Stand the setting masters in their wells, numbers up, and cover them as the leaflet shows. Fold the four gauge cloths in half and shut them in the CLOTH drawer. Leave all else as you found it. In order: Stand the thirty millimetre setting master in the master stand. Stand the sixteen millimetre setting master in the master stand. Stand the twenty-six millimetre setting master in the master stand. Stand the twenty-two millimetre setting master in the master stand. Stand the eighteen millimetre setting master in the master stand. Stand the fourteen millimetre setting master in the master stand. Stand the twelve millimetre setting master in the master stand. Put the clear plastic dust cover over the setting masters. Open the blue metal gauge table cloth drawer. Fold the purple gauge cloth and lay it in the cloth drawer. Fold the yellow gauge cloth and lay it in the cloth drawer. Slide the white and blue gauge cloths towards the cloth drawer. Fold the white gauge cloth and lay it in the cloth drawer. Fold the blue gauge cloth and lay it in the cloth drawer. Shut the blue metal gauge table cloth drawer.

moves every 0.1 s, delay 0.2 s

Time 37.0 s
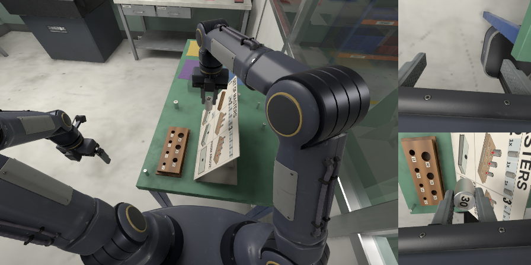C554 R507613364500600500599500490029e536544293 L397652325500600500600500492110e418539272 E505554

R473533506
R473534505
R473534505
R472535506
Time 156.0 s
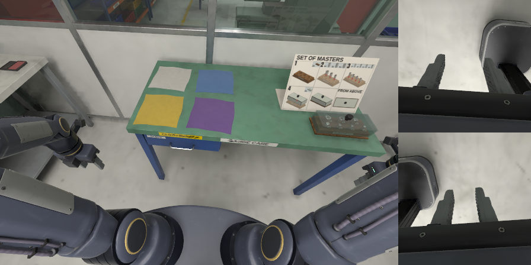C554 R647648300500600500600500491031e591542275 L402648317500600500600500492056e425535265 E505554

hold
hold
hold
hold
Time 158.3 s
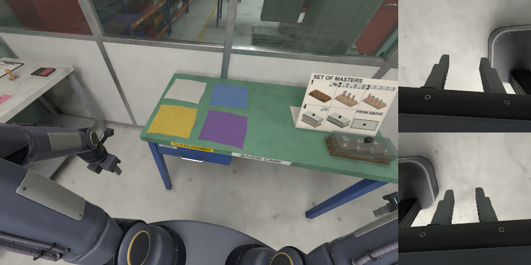C550 R652650286500600500598500482031e594543266 L419656330498599516591509459044e428536273 E510550

L518512511509514502500
L517512511509514502500
L518512510510514502500
L518512510510514502500
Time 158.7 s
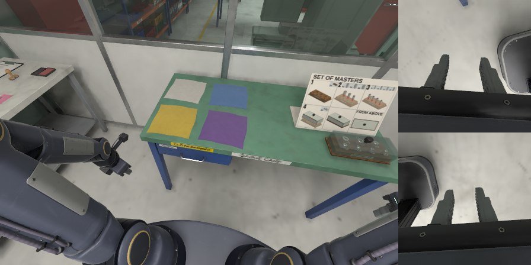C550 R652650286500600500598500482031e594543266 L426662335499595530580518442044e429537280 E510550

L518512511509515502500
L518512511509515502500
L518512510509514502500
L519511509509514502500
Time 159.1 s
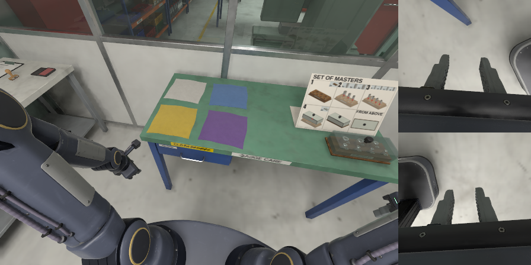C550 R652650286500600500598500482031e594543266 L433666340503591541567528431044e428540289 E510550

L519511510510514502500
L518511510510514502500
L518512509509514502500
L519512509509514502500
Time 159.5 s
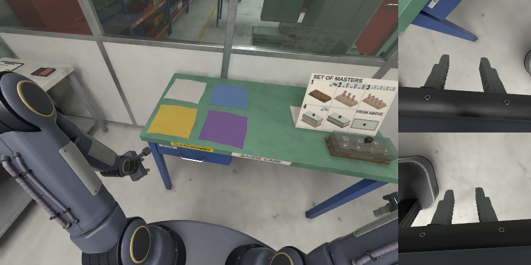C550 R652650286500600500598500482031e594543265 L443672345511584553548542423044e429546302 E510550

L519511509509514502500
L519511510509515502500
L519512510509515502500
L519512509510514502500
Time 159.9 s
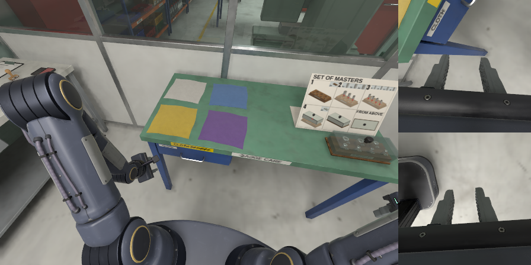C550 R652650286500600500598500482031e594543265 L451678350521577560529554421044e431555314 E510550

L519512509510514502500
L519511509509514502500
L519511509509515502500
L519511508509515502500
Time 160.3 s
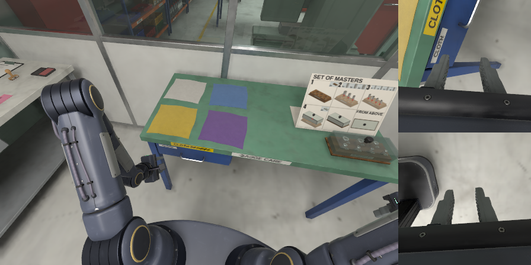C550 R652650286500600500598500482031e594543265 L460683354532569565510565425044e433565325 E510550

L519513508509514502500
L520515509510513502500
L520519512510509501500
L521525515511505500500
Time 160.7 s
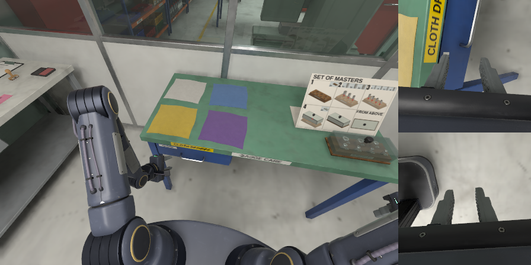C550 R652650286500600500598500482031e594543265 L468689358544562566493575434044e436576334 E510550

L521530517511502499500
L521532518511501498500
L520531517511500498500
L518528514510499498500
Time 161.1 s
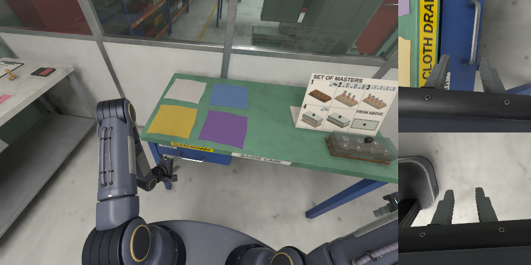C550 R652650286500600500598500482031e593543265 L476700365547552571490583446044e441597342 E510550

L514521510507499498500
L509514507505500499500
L505507504
hold
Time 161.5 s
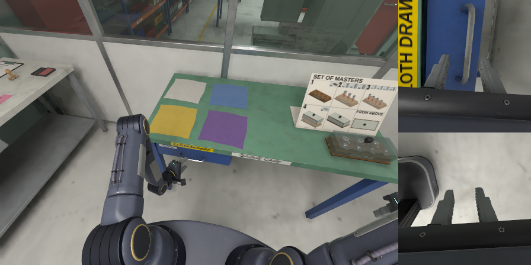C550 R652650286500600500598500482031e593543265 L484711370548541577493590457044e445613345 E510550

hold
hold
L501501502500500500488
L503503506
L505505509
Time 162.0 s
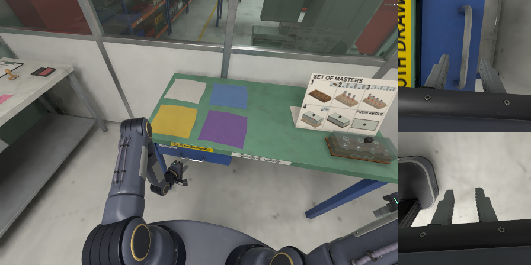C550 R652650286500600500598500482031e593543265 L485712371549540578492591458044e446614345 E510550

L507506511
L508506512
L507505512
L505504509
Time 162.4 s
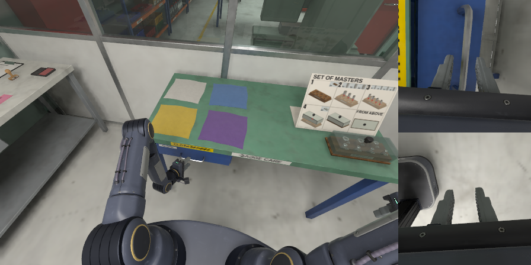C550 R652650286500600500598500482031e593543265 L487714376549540578492591458032e448615345 E510550

L503503506
hold
L500500500
hold
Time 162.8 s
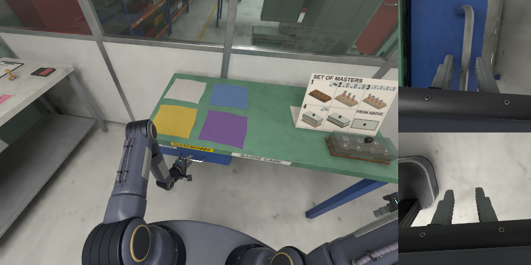C550 R652650286500600500598500482031e593543265 L490716380549540578492591458032e449617345 E510550

hold
L499499499500500500468
hold
hold
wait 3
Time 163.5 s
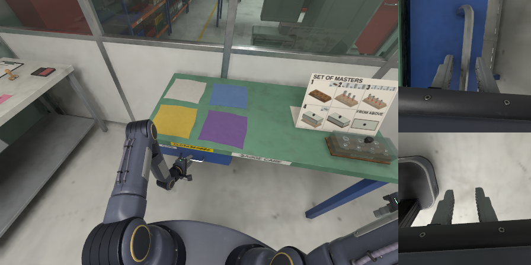C550 R652650286500600500598500482031e593543265 L490716380549540578492591458015e449616345 E510550

L500499500
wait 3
L499499498
L499499496
L498499491
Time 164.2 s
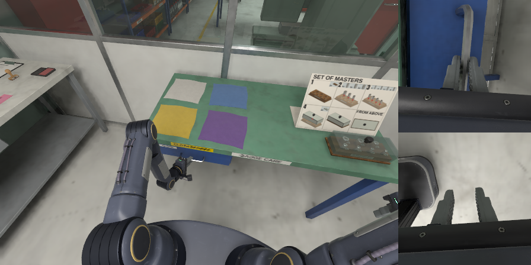C550 R652650286500600500598500482031e593543265 L489716379549540578492591458012e449616345 E510550

L497499485
L496499479
L495499475
L494499471
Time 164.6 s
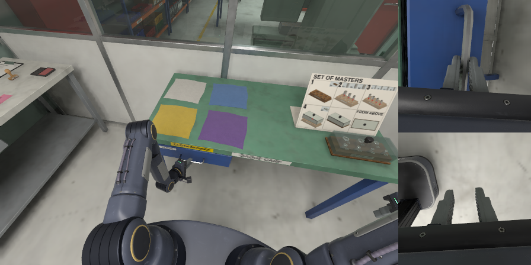C550 R652650286500600500598500482031e593543265 L489716375549540578492591458012e449617345 E510550

L494499468
L493499466
L493499465
L493500464
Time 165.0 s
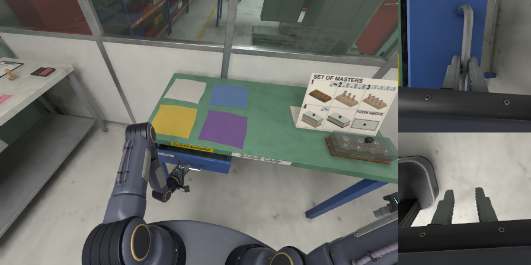C550 R652650286500600500598500482031e593543265 L486716360548540578492591459012e447621345 E510550

L493500465
L493500465
L493500464
L493500464499500499500
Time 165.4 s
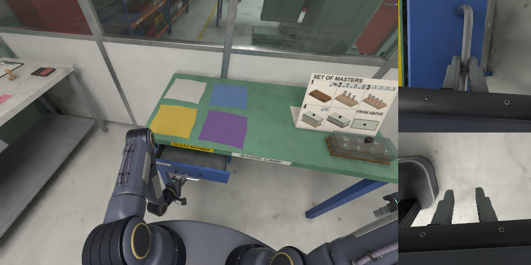C550 R652650286500600500598500482031e593543265 L483716347548540578492591459012e445628344 E510550

L494500469e489518495
L497500483e473510493
Le459503491
Le456502488
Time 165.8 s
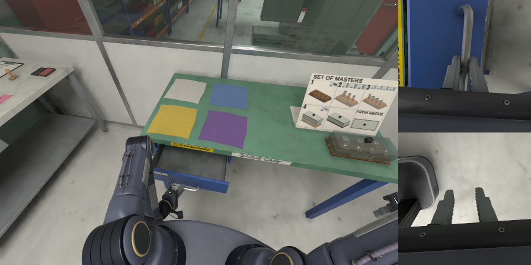C550 R652650286500600500598500482031e594543265 L481717336548540578492591459012e439636342 E510550

L499500494e465506487
L499500493e474506489
L498500486e481509490
L495500475
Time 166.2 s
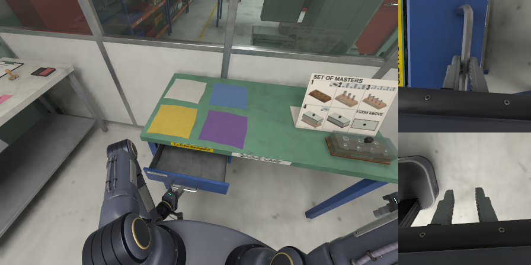C550 R652650286500600500598500482031e594543265 L481716335548540578492591459012e425638337 E510550

L494500466
L494500466
L494500468
L495500473
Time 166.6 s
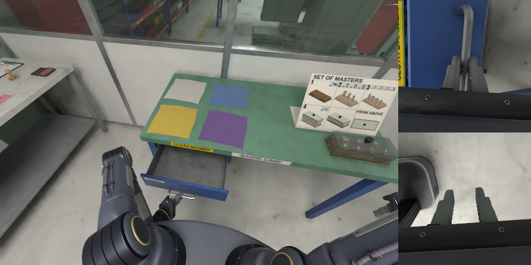C550 R652650286500600500598500482031e594543265 L478716323548539578492591459012e421646332 E510550

L496500478
L497500482
L498500485
L498500489
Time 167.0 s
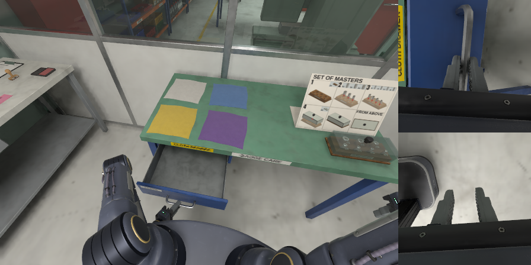C550 R652650286500600500598500482031e594543265 L477716314548539578492591459012e420653328 E510550

L499500492
L500500495
hold
hold
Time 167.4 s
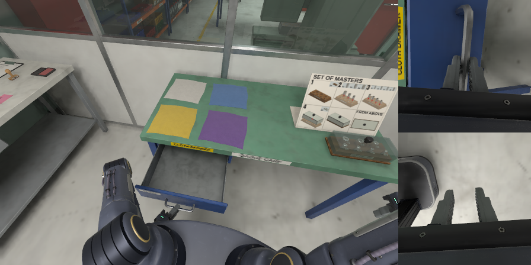C550 R652650286500600500598500482031e594543265 L476716311548539578492591459012e420655327 E510550

L500500499500500500500
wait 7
L500500499500500500528
hold
hold
hold
hold
hold
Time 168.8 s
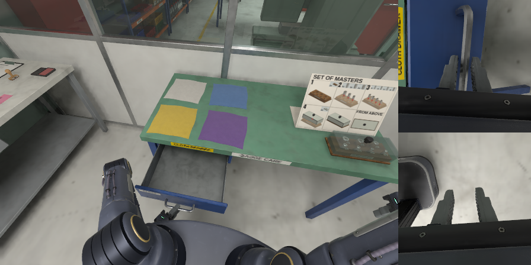C550 R652650286500600500598500482031e594543265 L476716311548540578492591459033e420655327 E510550

L499499500
hold
hold
hold
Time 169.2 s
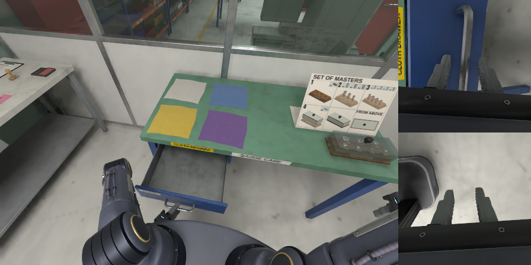C550 R652650286500600500598500482031e594543265 L476716312548540578492591459040e420654327 E510550

hold
hold
L500501500499500499500
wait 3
R497500504500498500513 L490497494500500500504e486498493
R494501509500495500500 L480493490e472494486
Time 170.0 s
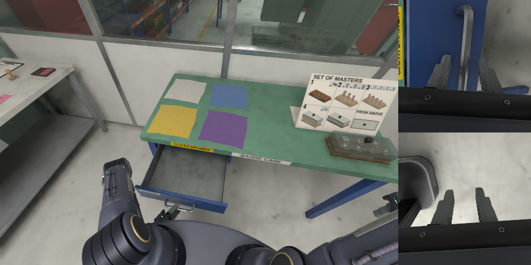C550 R652650286500600500598500482031e594543265 L476717312549540578493590458040e420654327 E510550

R491501514500493500500 L471486491e461482484
R490502516500492500500 L468478496500501499500e457467485
R490503518500491500500 L469471502500502499500e463455491
R489503519500490500500 L471467507501503499500
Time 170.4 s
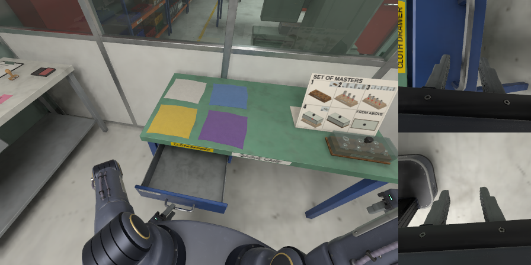C550 R649651292500600500600500492044e593544267 L465711309549540577493590458044e405646321 E510550

R490502519501490500500 L473464510501503499500
R490502518501491500500 L474464510500503498500
R490502518500491500500 L475465511500503498500
R489502519500491500500 L478467513500503499500
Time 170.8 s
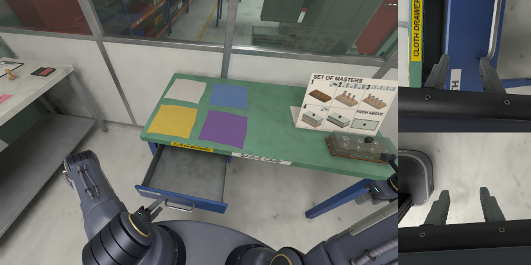C550 R645652300500600500600500506044e592544270 L453696312553539575493590458044e398623323 E510550

R490503519500491500500 L488474521498501500500
R490503519500490500500 L499482530496499501500e527454514
R490503519500490500500 L510489537495498502500e534457516
R489503519501490500500 L515492540494498502500e538456513
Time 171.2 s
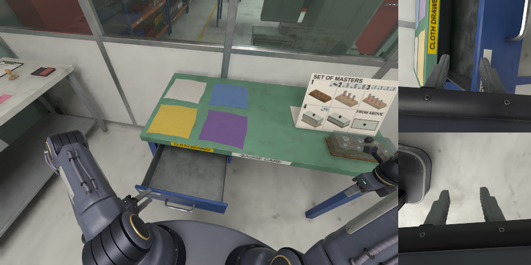C550 R641653308500600500598500518044e592545273 L448685320555541573492589456044e405600327 E510550

R490502517501491500500 L516493540493498502500
R490502518500491500500 L516493541493498503500
R489502519500491500500 L516494540494498503500
R489502519500490500500 L516494540494498503500
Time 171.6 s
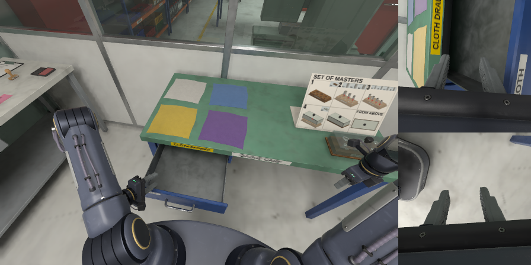C550 R636655317500600500594500534044e591546277 L454682340551551569490584446044e421581330 E510550

R489503518500490500500 L517493539493498503500
R490503518501491500500 L517492536493497503500
R490502519501491500500 L518491529490497506500
R489502518500491500500 L518491520488497508500
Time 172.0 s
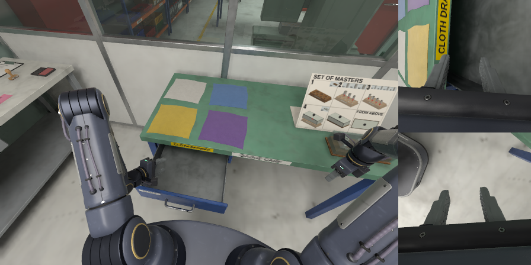C550 R632656325500600500589500546044e590548281 L461680355547558566489578439044e435567327 E510550

R488503519500490500500 L519489516487496509500
R487504519500491500500 L519490512486496510500
R486504519500491500500 L519489512486496510500
R485504520501491500500 L519488512486496510500
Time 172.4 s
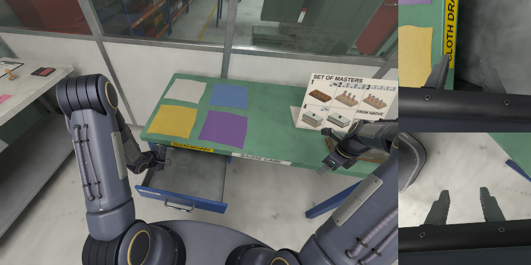C550 R626658334500600500581500559044e589550285 L470675365535576554484562423044e446554318 E510550

R484505519501492500500 L519488511486496510500
R484505519500492500500 L518488511486496510500
R485505520500491499500 L517489511486496510500
R485505519500491499500 L517489511487496510500
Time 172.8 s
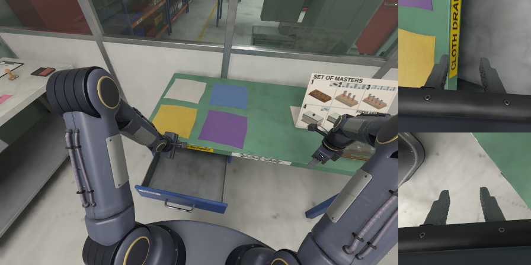C550 R620660343500600500572500569044e588553290 L479670370520590539481542411044e447550314 E510550

R485505519500492500500 L519489510487496509500
R484505519500492501500 L523489510487496509500
R484505519501491500500e493509515 L529494510490498506500
R485505520501491500500 L536499510493501503500
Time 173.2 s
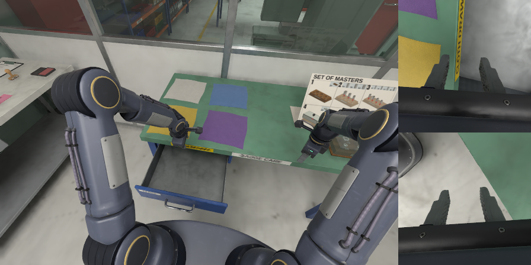C550 R614662351500600500564500577044e586556296 L486666375507597523482524405044e450553318 E510550

R485505519500492500500 L539503510495502502500
R485505519500492500500 L543504511496502501500
R485505519500491500500 L543504511497502501500
R484505520501491500500 L544504511497502500500
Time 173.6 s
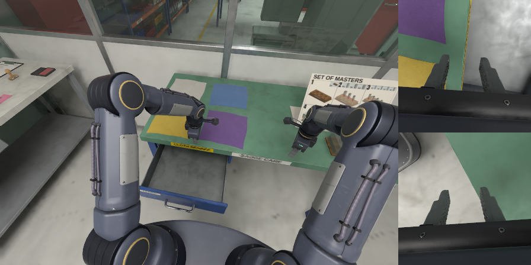C550 R607665360500600500552500585044e583560301 L505666380502599512480512403044e462561326 E510550

R484505520501491500500 L544505511497502500500
R484505519500492500500 L544505511497502501500
R484505519500492500500 L544504511497502501500
R485505519500492500500 L542504511497502500500
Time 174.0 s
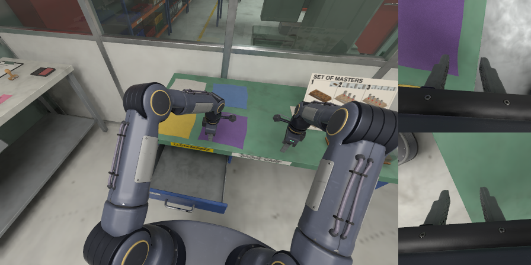C550 R600668369500600500540500591044e581565307 L524669386501600506477506403044e475573331 E510550

R486504518500492500500 L540504510497501500500
R487503515501493500500 L535503509498501501500
R490502511501494500500 L528502506498501500500
R492502507500496500500 L518501504499501500500
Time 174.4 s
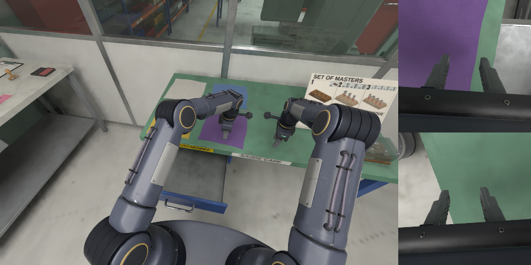C550 R595670376500600500531500595044e578571311 L540670390500600502475502403044e491590333 E510550

R495500504 L509500502
hold
hold
hold
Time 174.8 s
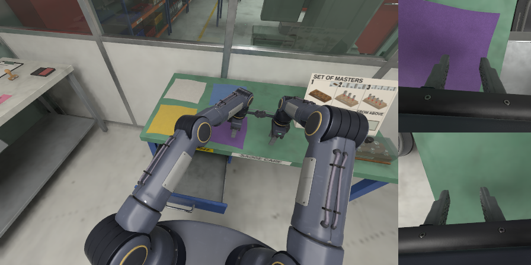C550 R592671380500600500526500597044e578573313 L547671391499600500474500403044e497598332 E510550

hold
hold
L498498499
hold
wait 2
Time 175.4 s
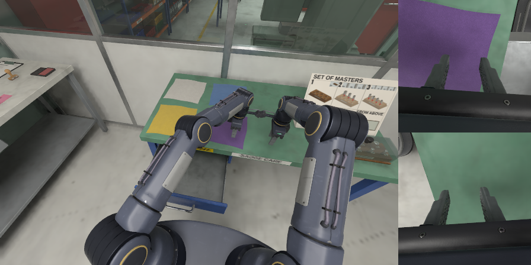C550 R592671380500600500526500596044e578573313 L547671392500600500474500403044e496598332 E510550

B502503500
B507513500
B514526500
B521538499
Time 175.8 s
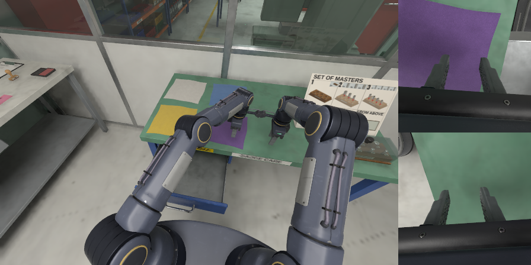C550 R592671380499600500526500596044e576573314 L546671392499600501474500403044e495598333 E510550

L496500500 B527546499
B528549499
B528549499
B525544499
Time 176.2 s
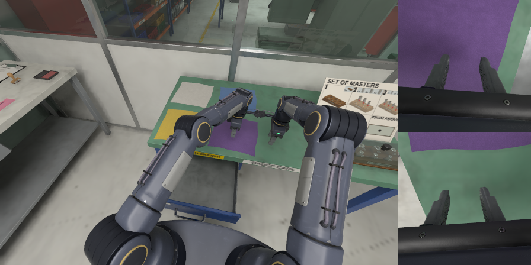C550 R592671380500600500526500597044e577573313 L546671392500600500474500403044e496598332 E510550

B520536500
B513524500
B506509500
L502498496500500500500
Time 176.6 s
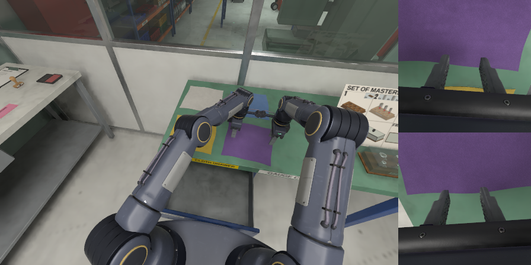C551 R593671379500600500526500596044e579572311 L547671391500600500474500403044e498597331 E510550

hold
R499500500
hold
L498500500
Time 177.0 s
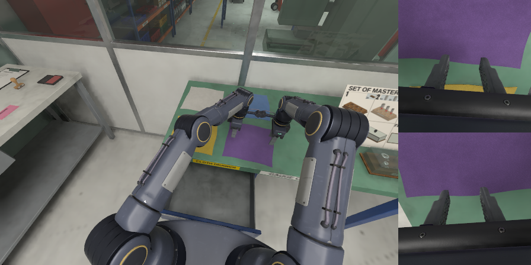C550 R592671380500600500526500596044e577573313 L546671391500600500474500403044e496597333 E510550

hold
hold
R500506499 L499507499
R500514500 L499515500
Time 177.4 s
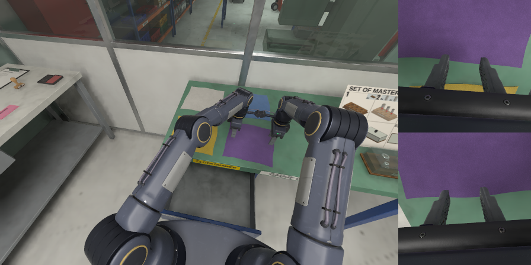C550 R592671380500600500526500596044e578573313 L547671392500600500474500403044e496598333 E510550

R500520500500499500500 L499520500
R499520499 L498520499
R499517498 L498517499
R499513498 L498512499
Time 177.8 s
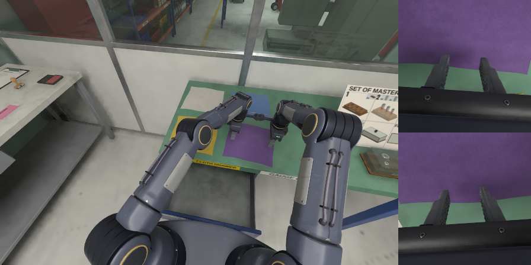C550 R592679380500600500525500597044e578577315 L547679392500600500474500403044e497603333 E510550

R499508499 L499508499
R499504499 L499505498
hold
hold
